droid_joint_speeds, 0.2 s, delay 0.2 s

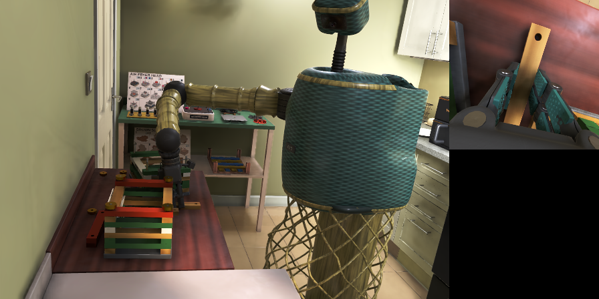R joints 88 43 80 118 94 81 -94, 590 -90 24, -17 4 -98, 22 98 1, 27. Torso joints 669. Base. Camera 990 1165 626, -40 -87 -29, -92 39 9

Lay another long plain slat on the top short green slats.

[0.14, 0.03, 0.06, 0.05, 0.13, 0.08, 0.04, 1.00, 0.000, 0.000, 0.000, 0.00]
